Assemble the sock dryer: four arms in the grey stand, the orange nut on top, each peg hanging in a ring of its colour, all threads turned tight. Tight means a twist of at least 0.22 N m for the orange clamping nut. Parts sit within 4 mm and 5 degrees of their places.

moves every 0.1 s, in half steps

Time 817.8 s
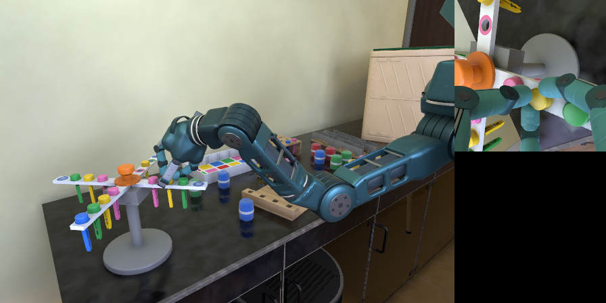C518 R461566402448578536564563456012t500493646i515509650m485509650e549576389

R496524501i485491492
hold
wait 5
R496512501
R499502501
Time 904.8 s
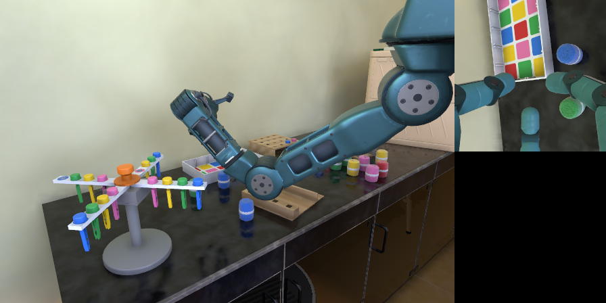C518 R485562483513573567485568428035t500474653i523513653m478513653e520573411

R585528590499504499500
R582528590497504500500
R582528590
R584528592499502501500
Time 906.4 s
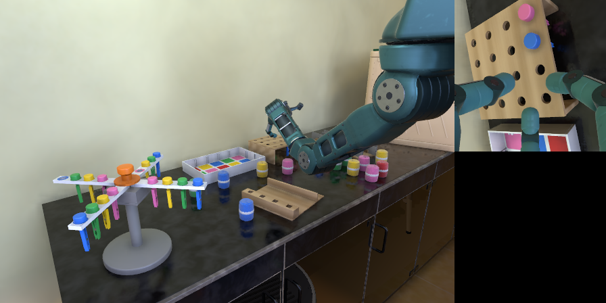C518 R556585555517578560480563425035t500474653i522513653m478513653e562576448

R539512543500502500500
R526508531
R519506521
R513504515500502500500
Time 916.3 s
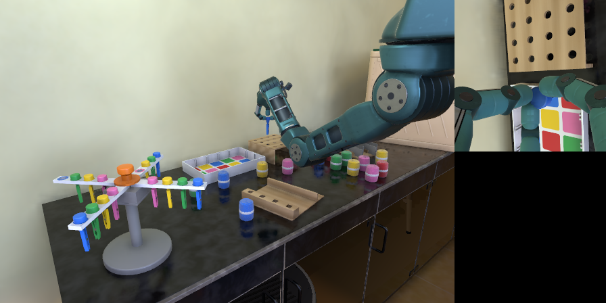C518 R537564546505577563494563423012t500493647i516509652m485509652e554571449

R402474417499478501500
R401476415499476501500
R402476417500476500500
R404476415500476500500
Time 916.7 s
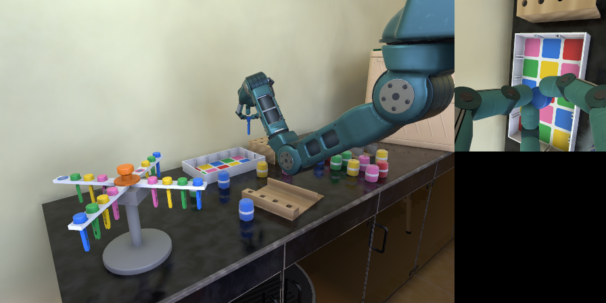C518 R515558529494577563507563423012t500493647i516509652m485509652e545573442

R405476414499474501500
R405476414497474500500
R407474415500474500500
R407474413500474500500
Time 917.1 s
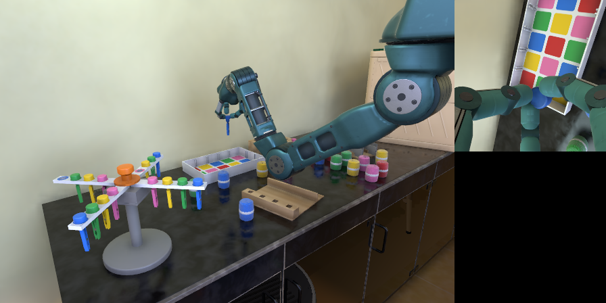C518 R495553512483578561521563425012t500493647i516509652m485509652e536573435

R406476410500474500500
R408476411500474500500
R411476411499472501500
R412474410499472501500
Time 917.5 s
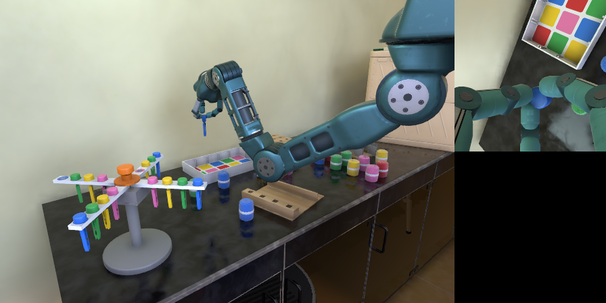C518 R474548493471577556535563431012t500493647i516509652m485509652e526570427

R412476410500474500500
R412476407500474500500
R413476405500474500500
R413478405500474500500
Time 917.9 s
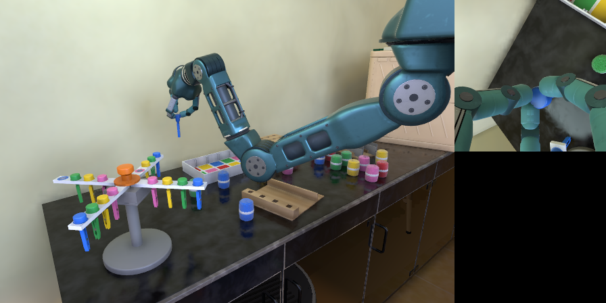C518 R455543474461578550548563439012t500493647i516509652m485509652e517565418

R413482405500474500500
R415484404499474501500
R416488402499474501500
R416492402499476501500
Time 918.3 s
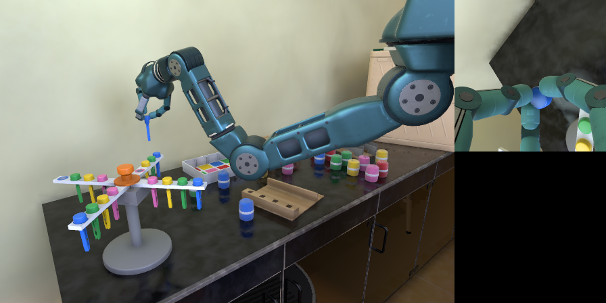C518 R436540454453578542558563449012t500493647i516509652m485509652e510559409

R416496402500476500500
R415498401500476500500
R416500400499478501500
R418502401500478503500
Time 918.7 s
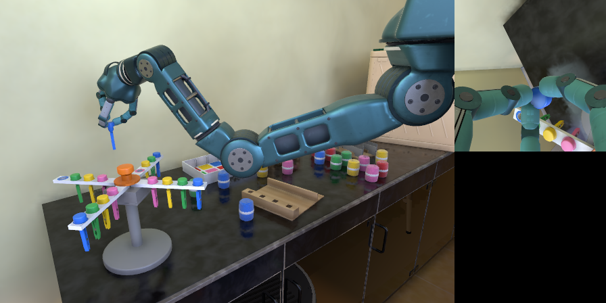C518 R418539433447578533566562459012t500493647i516509652m485509652e505553399

R423504407500480503500
R429504415500482500500
R444504432500486500500
R457504450500490503500
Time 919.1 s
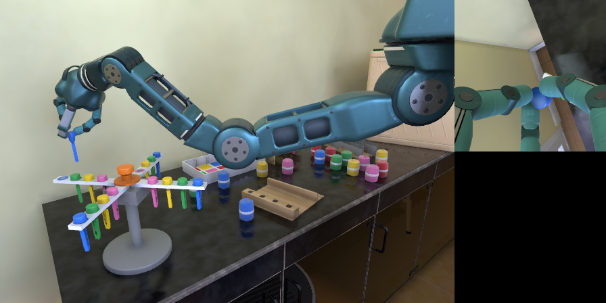C518 R402540415443578526571562468012t500493647i516509652m485509652e501544391

R471504467500494503500
R478502476499494501500
R486500483
R488500489500498500500
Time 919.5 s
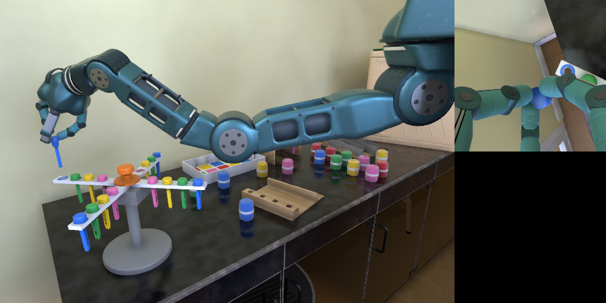C518 R397541409442578524572563470012t500493647i516509652m485509652e500540388

hold
R499500499
hold
hold
R495512514t500501499i483490491m516491491
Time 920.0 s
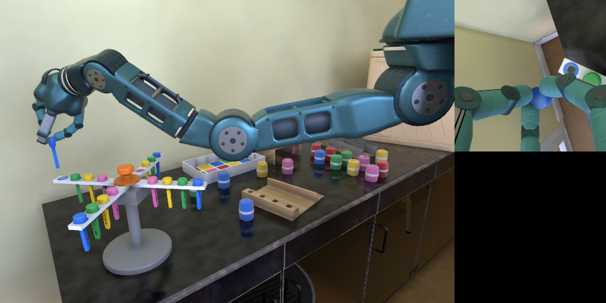C518 R396541408442578524572563471012t500493647i516509652m485509652e500539388

R489524528i482490490m517490490
R489532528t500501499
R493530519499500499500
R497526509
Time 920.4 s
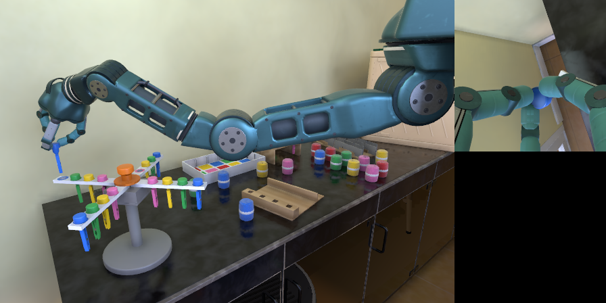C518 R394547413442578523572562470011t500494646i516509651m485509652e500540391

R500520503
R500522500
R500520500
R500514500
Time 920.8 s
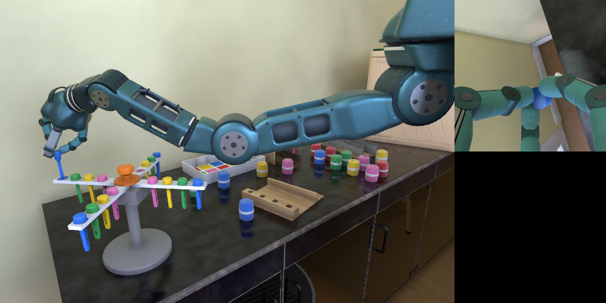C518 R394551414442578523572562470011t500494646i516509651m485509652e501543391

hold
hold
hold
R500520500
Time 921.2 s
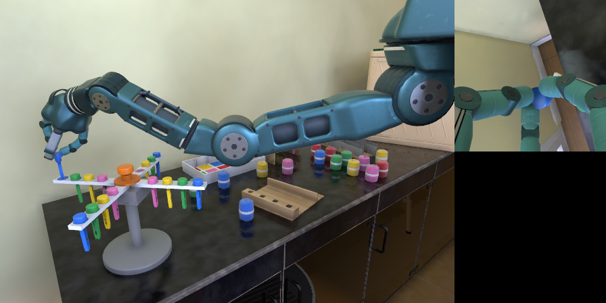C518 R394552414442578523572562470011t500494646i516509651m485509652e501543391

R500540500
R500550500
R500544500
R500534500
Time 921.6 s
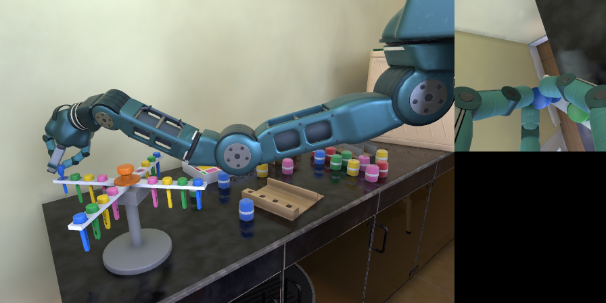C518 R394561414442578524572563470011t500494646i516509651m485509652e502548391

R501530499
R497532500
R494532500
R496532501
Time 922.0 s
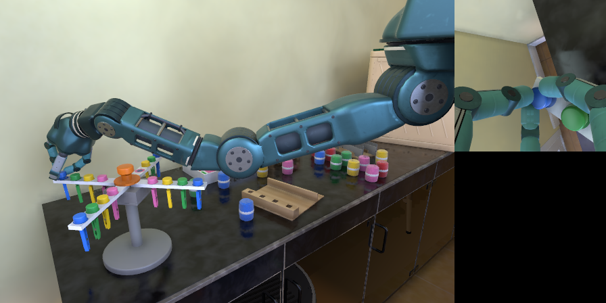C518 R394565414442578524572563470011t500494646i516509651m485509651e503550391

R497528500
R497522500
hold
hold
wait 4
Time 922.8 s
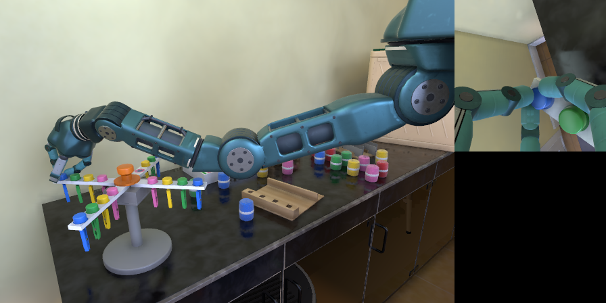C518 R394566414441577524572563471011t500494646i516509651m485509651e503550391

R500508500
R500500500
R500498500t500495502i488493494m511493494
Rt500487505i498499499m501499499
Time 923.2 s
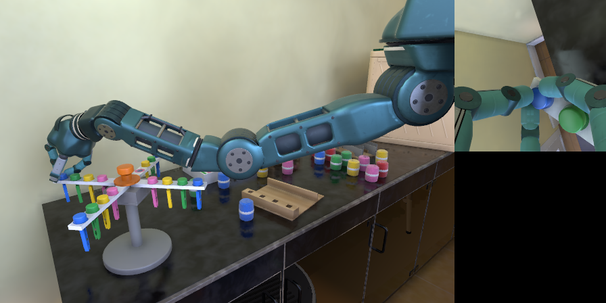C518 R394566414442578523572562470012t500493646i516509651m485509652e503550391

R500500500t500482506i505503501m494504501
Rt500485504i506504501m493504501
Rt500492502i506504501m493504501
Ri503502500m496502500
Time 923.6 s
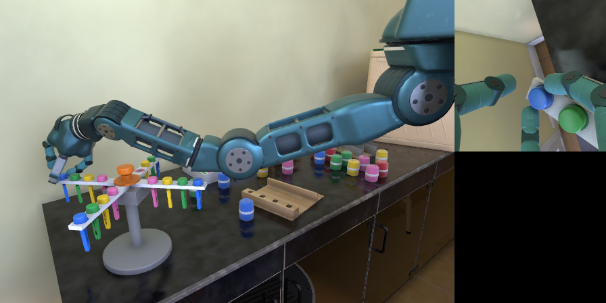C518 R394566414442578523572562470034t500475652i522513652m478513653e503550391

Rm499501500
R500496500
R500478500
R503460503
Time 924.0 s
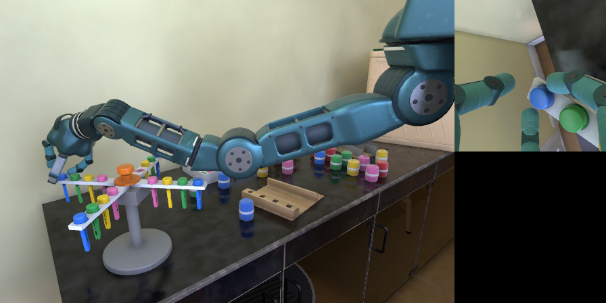C518 R394564414442578523572562470036t500474653i523513652m477513653e503550391

R514448520500502500500
R532450542500506500500m501500500
R552466570500510500500
R568486588500514500500
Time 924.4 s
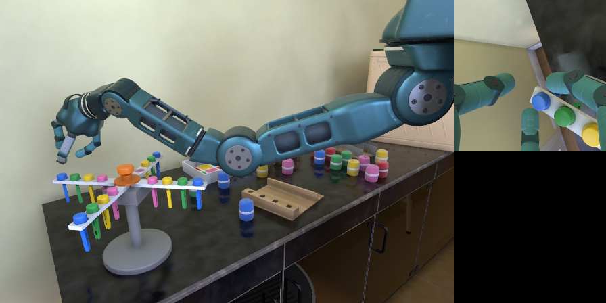C518 R400555421443578526571563467035t500474653i523513652m477513653e504551395

R575498601500518500500
R577502602500518500500
R578504600501518499500
R577504599501518499500
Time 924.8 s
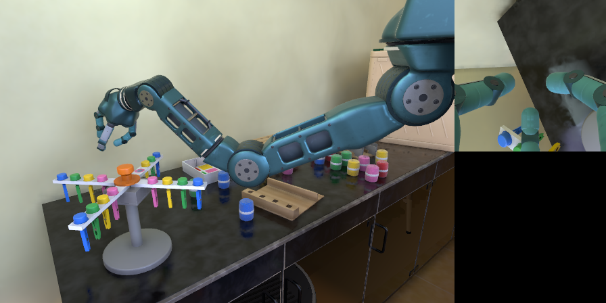C518 R417555442446578533566563459035t500474653i523513652m478513653e510562404

R578504598500518500500
R578506598499520499500
R580506599501520499500
R581508598501520499500
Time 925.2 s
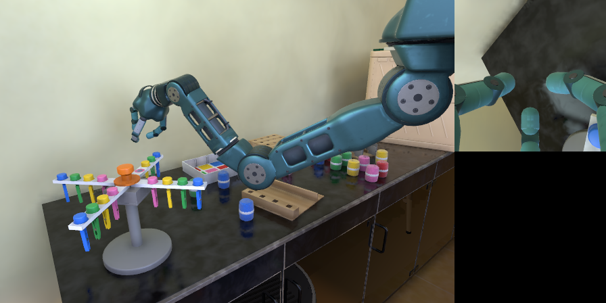C518 R434556463451578540560563451035t500474653i523513652m478513653e517568413

R581512595500520500500
R582514593500520500500
R584520592500520500500
R585522590500520500500
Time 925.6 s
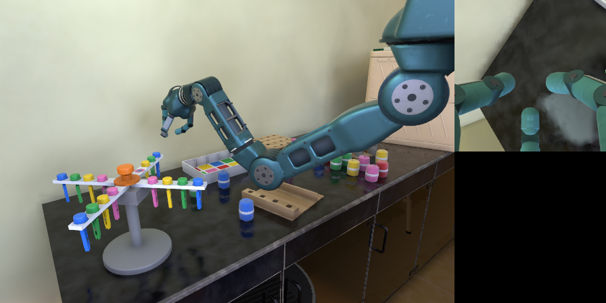C518 R452559482457578546552563442035t500474653i523513652m478513653e525573422

R586522589500520500500
R588522588501522499500
R588522585501522499500
R591522582499520499500
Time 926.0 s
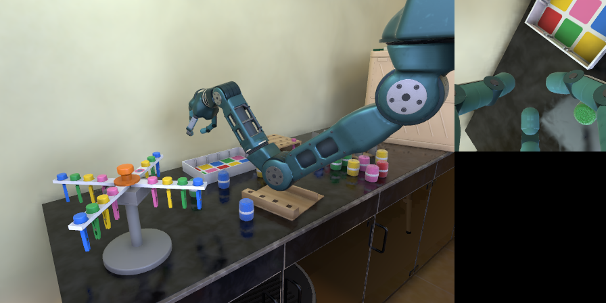C518 R471564501465578552543563435035t500474653i523513652m478513653e534577429

R593522582500520500500
R593522582500522500500
R596522579500522500500
R596522576500520500500
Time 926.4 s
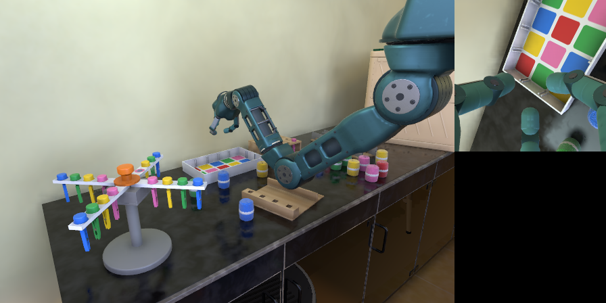C518 R492568517473578556533562429035t500474653i523513652m478513653e544579435

R598522575501520499500
R598524575501520499500
R600524572500522500500
R602524570500522500500
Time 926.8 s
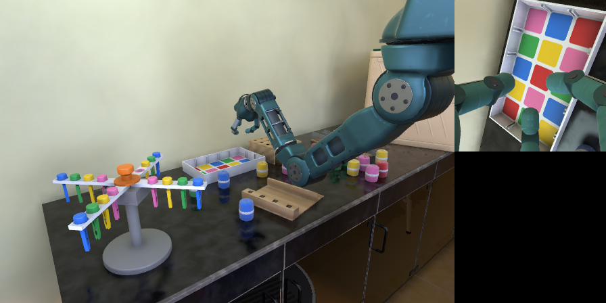C518 R513573532482578560522562425035t500474653i523513652m478513653e553581440

R602522570501520499500
R602524568501520499500
R603524566500520500500
R603524566500518500500
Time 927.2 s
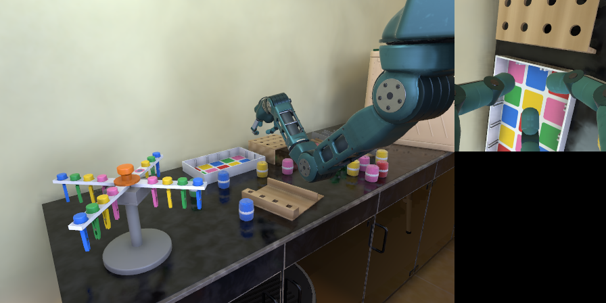C518 R536578546491578562511562423035t500474653i523513652m478513653e562580445

R606524566500518500500
R603524563501518499500
R596524559501518499500
R586520552501516501500
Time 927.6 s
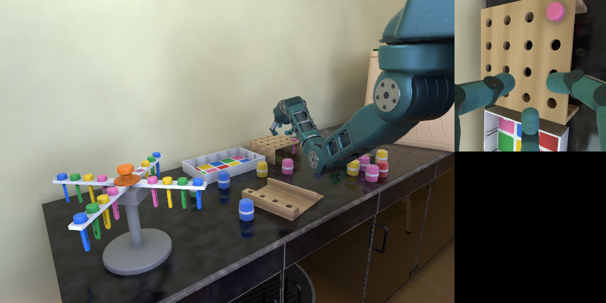C518 R558584559499578562501562422035t500474653i523513652m478513653e571576451

R569516541501512501500
R551512530501508499500
R534508522501506499500
R526506517
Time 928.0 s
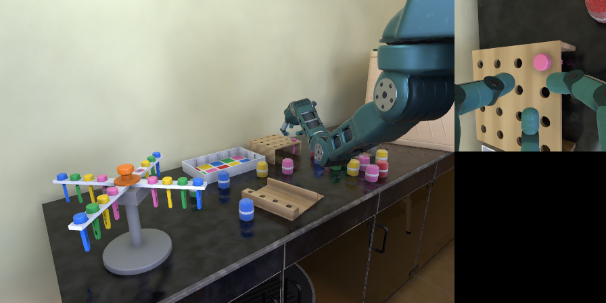C518 R570586566503578563496563422035t500474653i523513652m478513653e575573454

R517504511500504500500
R514504508
hold
hold
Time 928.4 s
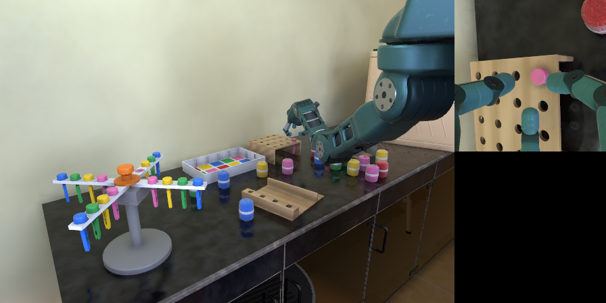C518 R573587568504578562494563422035t500474653i523513652m478513653e576571455

hold
hold
R500510511
R502520527
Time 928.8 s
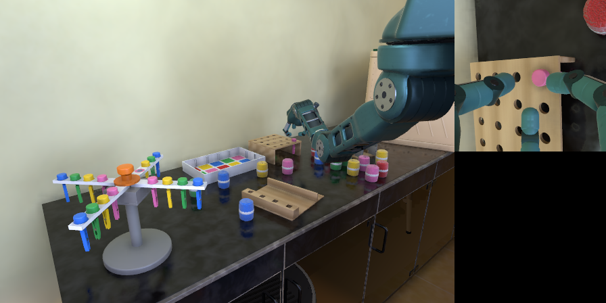C518 R573589570504578562494563422035t500474653i523513652m478513653e576571456

R503526534
R502524532
R500524520
R499524507
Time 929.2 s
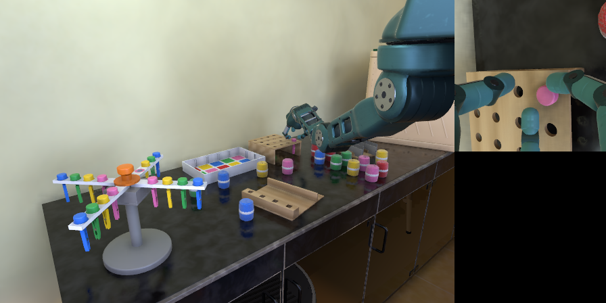C518 R574594575504578562494562422035t500474653i523513652m478513653e577564460

R499522499
R499516499
hold
R500506500
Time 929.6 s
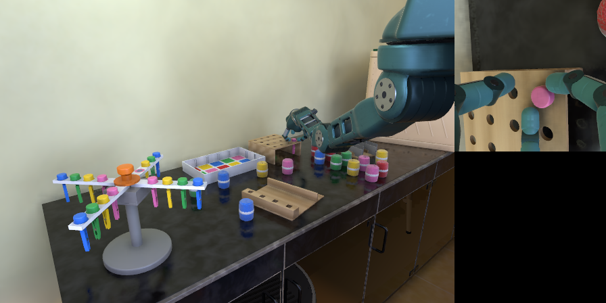C518 R573596575504578563494563423034t500474653i522513652m478513652e577565460

Ri500500501
Rt500503500i499499501m502499500
Rt500509500i494497501m507496501
Rt500511500i490494500m509495500
Rt500504498i495497498m505497498
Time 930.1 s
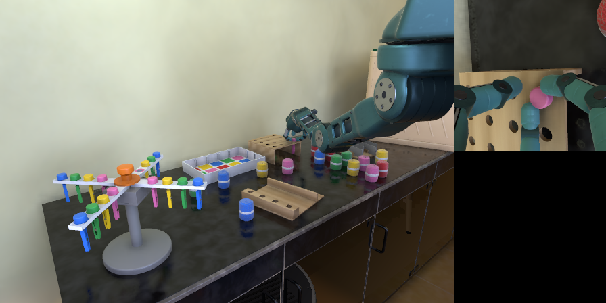C518 R573596575504578563494563422020t500484653i517510653m483510653e577564460

Rt500506497i490494495m509495495
Rt500509495i485492491m515491491
Rt500509495i485491491m515491491
Rt500505497
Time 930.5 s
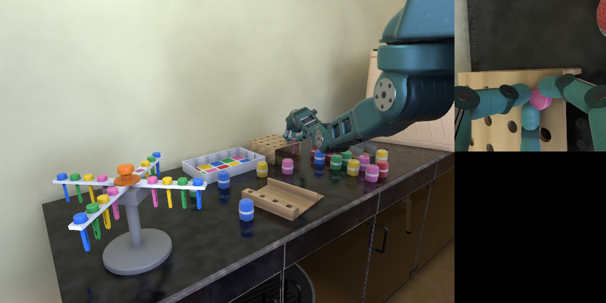C518 R573597575504578563494563422013t500492647i516509651m484509651e577565460

Ri486492492
hold
hold
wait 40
R500496500
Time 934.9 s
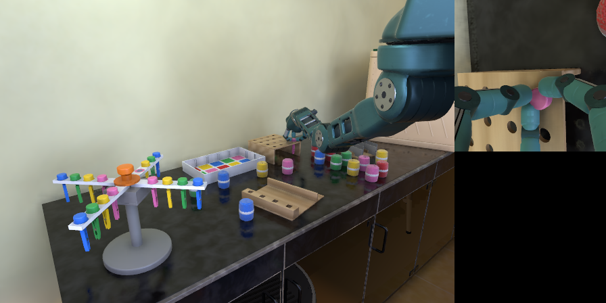C518 R573597575504578563494563422012t500493647i516509651m484509651e577565460

R500492500
R500490500
R500490500
R500490500
